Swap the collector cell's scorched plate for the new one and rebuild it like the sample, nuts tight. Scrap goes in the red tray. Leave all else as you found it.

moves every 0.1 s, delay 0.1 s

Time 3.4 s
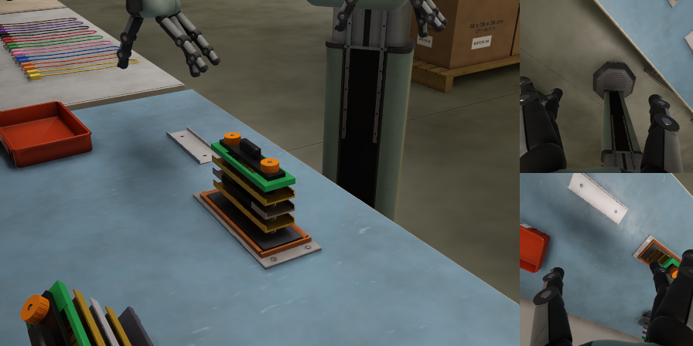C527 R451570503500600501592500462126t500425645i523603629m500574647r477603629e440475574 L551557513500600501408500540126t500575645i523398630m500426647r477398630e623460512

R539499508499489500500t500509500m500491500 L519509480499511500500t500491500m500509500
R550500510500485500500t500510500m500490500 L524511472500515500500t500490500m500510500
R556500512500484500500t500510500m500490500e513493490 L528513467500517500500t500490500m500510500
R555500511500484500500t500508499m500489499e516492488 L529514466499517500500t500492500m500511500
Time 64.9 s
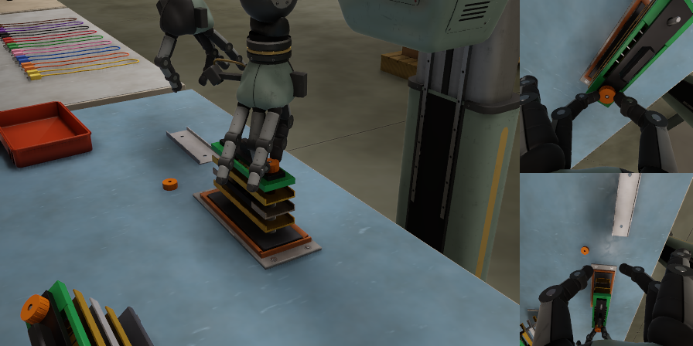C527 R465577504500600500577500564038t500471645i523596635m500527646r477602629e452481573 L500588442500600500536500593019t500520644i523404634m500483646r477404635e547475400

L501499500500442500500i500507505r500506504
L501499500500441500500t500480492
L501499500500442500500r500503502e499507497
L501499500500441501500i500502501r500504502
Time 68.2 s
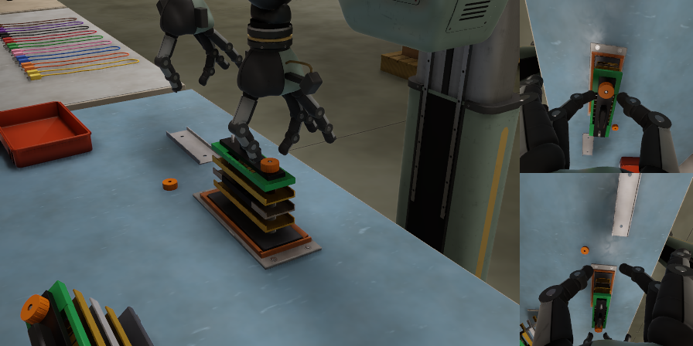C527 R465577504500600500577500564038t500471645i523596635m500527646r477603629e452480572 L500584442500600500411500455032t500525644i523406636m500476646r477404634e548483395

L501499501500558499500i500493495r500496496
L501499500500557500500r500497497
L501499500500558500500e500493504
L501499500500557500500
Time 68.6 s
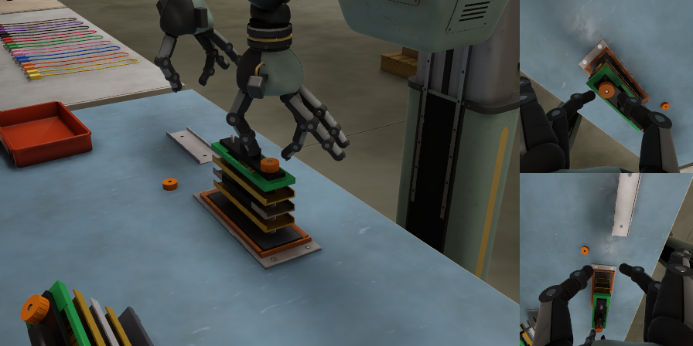C527 R465577504500600500577500564038t500471645i523596635m500527646r477602629e452481573 L500584442500600500408500539032t500526644i523397629m500476646r477399630e549480396

L501499500500557500500
L501500500500558500500e499492505
L501502500499557500500
L501503501499558500500
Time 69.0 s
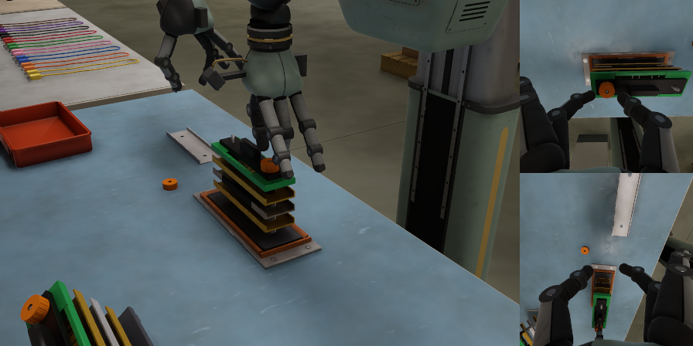C527 R465577504500600500577500564038t500471645i523596635m500527646r477602629e452481573 L500584442500600500470500595032t500526644i523398629m500476646r477398629e549476398

L501505501500557500500
L500506500500557500500r500499500e496496505
L501506500500558500500e496495507
L501505500500554500500e496495507
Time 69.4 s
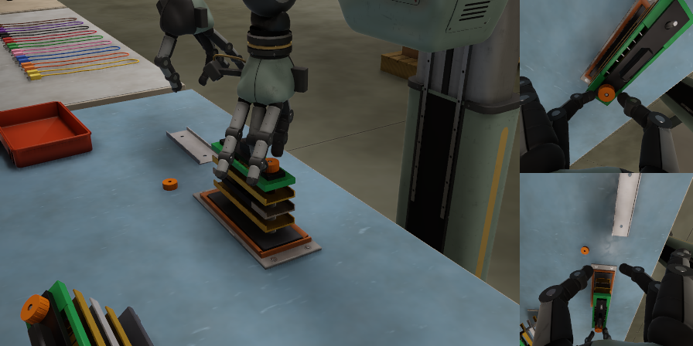C527 R465577504500600500577500564038t500471645i523596635m500527646r477602629e452481572 L500587442500600500554500584032t500526644i523398629m500476646r477397629e548474400

L501502500500533500500
L501500500500512500500
hold
hold
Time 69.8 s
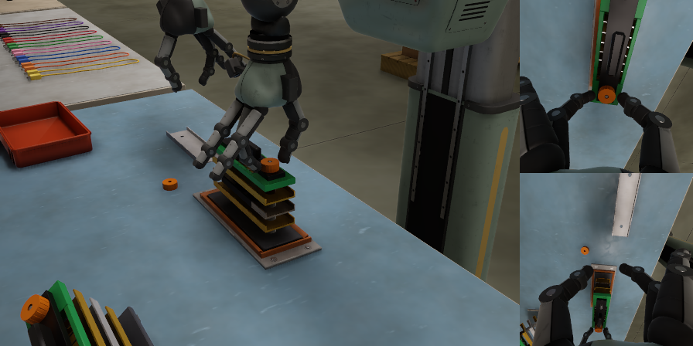C527 R465577504500600500577500564038t500471645i523596635m500527646r477602629e452481573 L500588442500600500583500556032t500526644i523398629m500476646r477397629e547472402

Lt500499500m500501500
L501499501500499500500t500496500m500505500
hold
Lt500496500m500505500
L501500500t500496500m500505500
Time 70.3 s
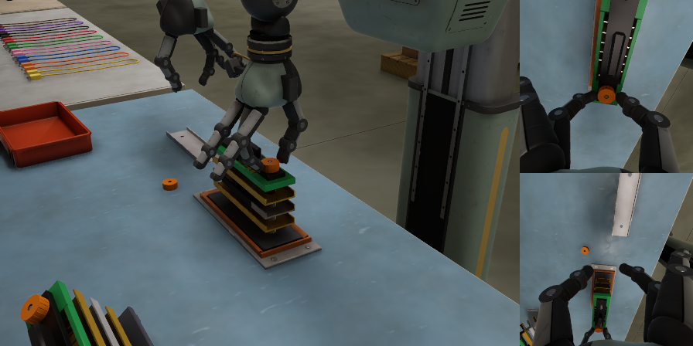C527 R465577504500600500577500564038t500471645i523596635m500527646r477602629e452481573 L500588442500600500582500557025t500523644i523398629m500480647r477397629e547473402

L501500500500499500500t500496500m500499500
L501500500500493500500t500496499m500508497r500501501
L501500500500483500500t500490496i500504503m500517493r500504504
L501499500500466500500t500486494i500507506m500524489r500506505
L501499500500450501500m500522491r500507506
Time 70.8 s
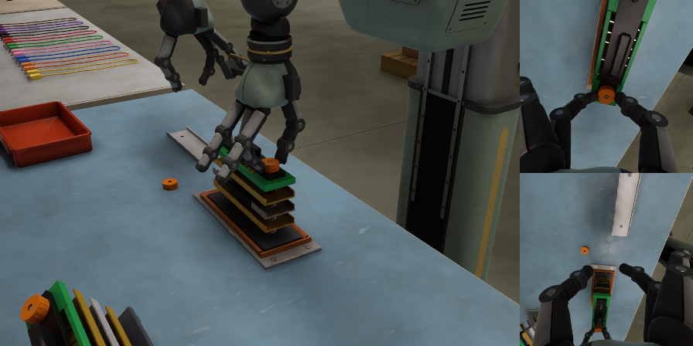C527 R465577504500600500577500564038t500471645i523596635m500527646r477602629e452481573 L500588442500600500574500567022t500521644i523399630m500482646r477398630e547473401

L501499500500444501500t500486495i500506505m500523491r500506505e500507496
L501499501500443501500i500506505m500522491r500506505
L501499501500442500500i500506505r500506505
L501499501500442500500
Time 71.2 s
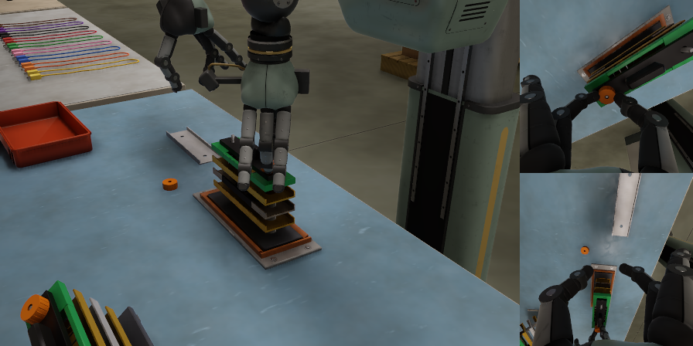C527 R465577504500600500577500564038t500471645i523596635m500527646r477602629e452481573 L500588442500600500504500600020t500520644i523406637m500483646r477406636e547477399

L501499500500442500500e499507496
L501499500500442501500
L501499501500442501500
L501500501500443500500e499507497
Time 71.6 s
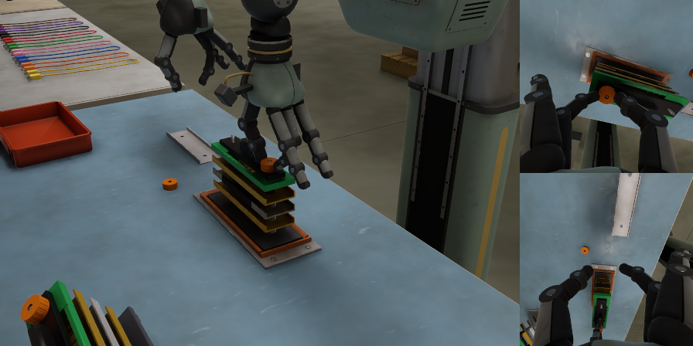C527 R465577504500600500577500564038t500471645i523596635m500527646r477602629e452481573 L500588442500600500425500566020t500520644i523412641m500483646r477412641e547480397

L501500500500441500500
L501499500500441500500
L501499500500442501500e499508497
L501500500500441501500
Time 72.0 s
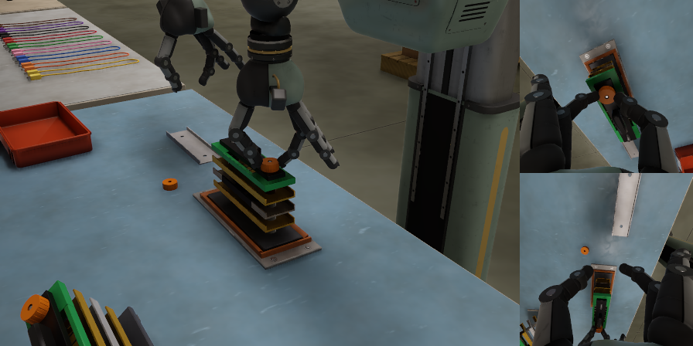C527 R465577504500600500577500564038t500471645i523596635m500527646r477602629e452481573 L500588442500600500401500486020t500520644i523412641m500483646r477412641e547484395

L501499500500442500500
L501499500500442500500e498506498
L501500500500442501500
L501500500500447501500
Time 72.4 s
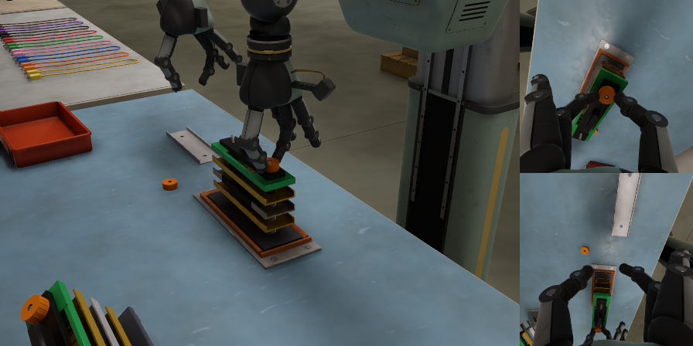C527 R465577504500600500577500564038t500471645i523596635m500527646r477602629e452481573 L500588442500600500448500414020t500520644i523412641m500483646r477412641e547487394

L501500500501466500500
L501499500500488500500
hold
hold
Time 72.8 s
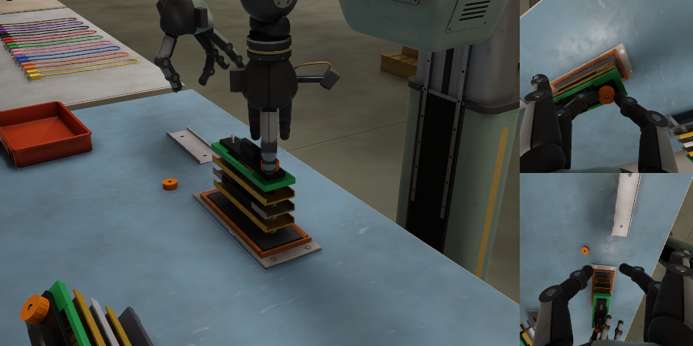C527 R465577504500600500577500564038t500471645i523596635m500527646r477602629e452480572 L500588442500600500497500400020t500520644i523412641m500483646r477412641e547489393

L501500500500501500500t500489496i500499500m500517494r500499500
Lt500496499m500506498
L501500500500501500500t500501500m500499500
Li500500501r500500501
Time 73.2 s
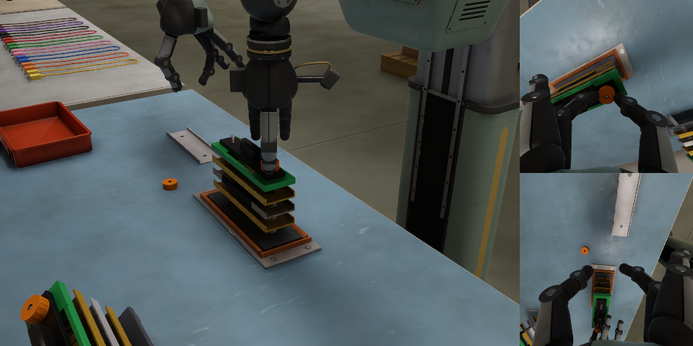C527 R465577504500600500577500564038t500471645i523596635m500527646r477602629e452480572 L500588442500600500497500400021t500520644i523412641m500482646r477412641e547489393

Lt500501500
L501499501500502500500t500501500m500500499
L501498501500510500500t500503500i500501500m500498500r500501500e500496502
L501497501500520500500t500504500m500497500
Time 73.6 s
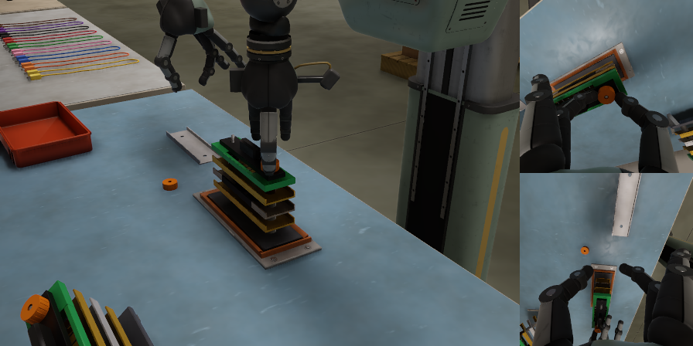C527 R465577504500600500577500564038t500471645i523596635m500527646r477602629e452480572 L500588442500600500495500400024t500522644i523413641m500480646r477413641e547489393

L501493501500536500500m500497500
L502491500500550500500t500501500i500494496r500494496e503488503
L502491500500556500500t500501500i500488492m500498500r500491494
L501493501500557500500i500483488r500485489
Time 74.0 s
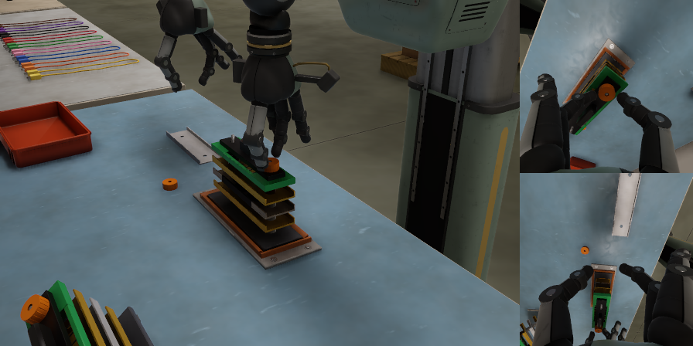C527 R465577504500600500577500564038t500471645i523596635m500527646r477602629e452481573 L500586442500600500447500415030t500525644i523417643m500477646r477417643e548485394

L501496501500558500500i500487490r500488491
L501499500499558500500i500494495e499492505
L501499500499558500500i500494495r500488490
L501499500500558500500
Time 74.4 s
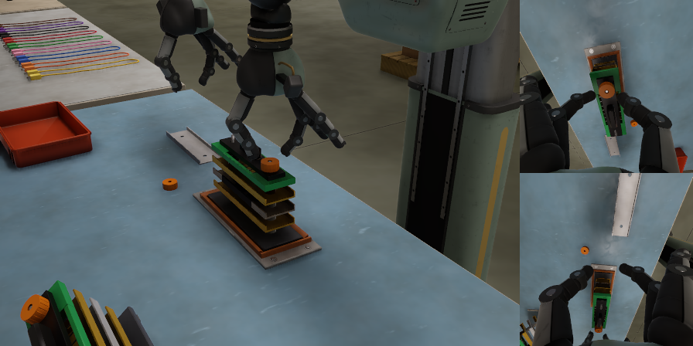C527 R465577504500600500577500564038t500471645i523596635m500527646r477603629e452481573 L500584442500600500401500486032t500526645i523403634m500476646r477408638e549482395

L501500500500557499500m500499501e499493504
L501499500500557500500r500495496
L501499500500557500500r500496496
L501500500500558500500r500497497e499492505
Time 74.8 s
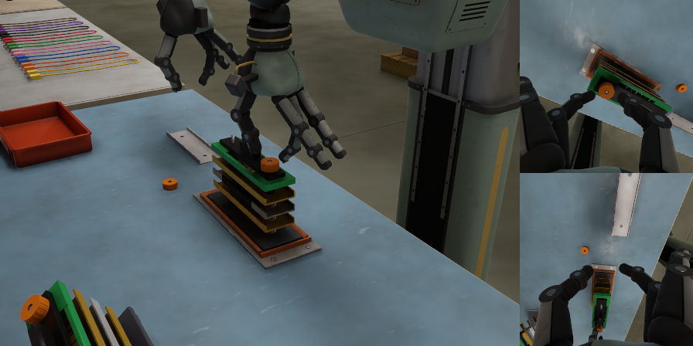C527 R465577504500600500577500564038t500471645i523596635m500527646r477602629e452481573 L500584442500600500425500566033t500526645i523398629m500475647r477400631e549478397

L501501500499557500500r500499499
L501503501499557500500
L501505501500557500500
L500506500500558500500e497496505
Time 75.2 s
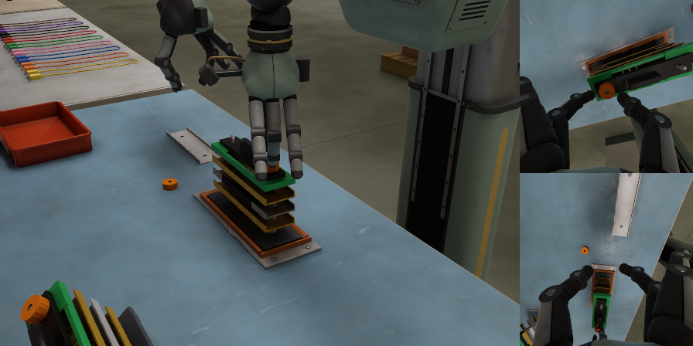C527 R465577504500600500577500564038t500471645i523596635m500527646r477602629e452480572 L500585442500600500501500600033t500526645i523398629m500475647r477397629e548475399

L501506500500557500500e496494507
L501505500500554500500e496494507
L501503500500534500500
hold
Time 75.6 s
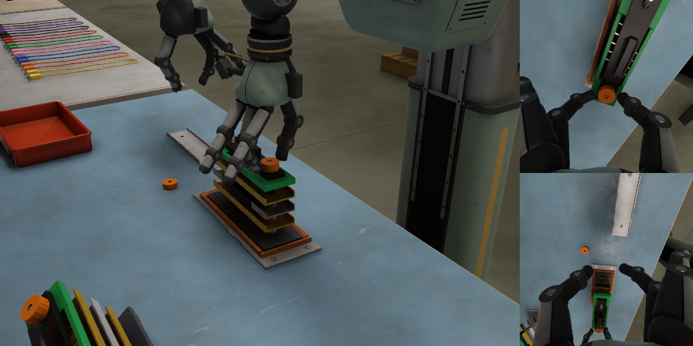C527 R465577504500600500577500564038t500471645i523596635m500527646r477602629e452480572 L500588442500600500576500565033t500526645i523398629m500475647r477398629e547473401

hold
L501499500500500500500
hold
L501499501
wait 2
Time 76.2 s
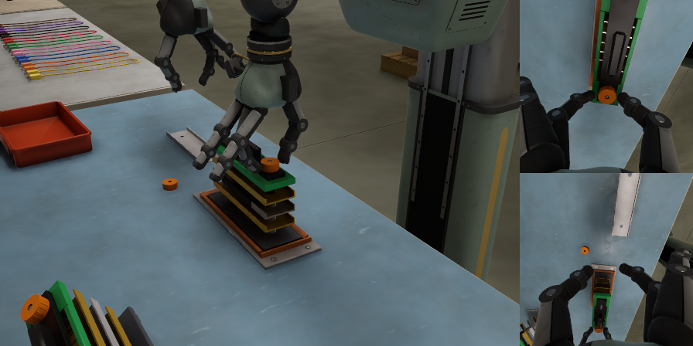C527 R465577504500600500577500564038t500471645i523596635m500527646r477603629e452481572 L500588442500600500583500556033t500526645i523398629m500475647r477398629e547473402

Lt500497501m500504500
L501499501500499500500t500496501m500506500
Lt500496500
Lt500494500m500506500
Lt500494500m500506500
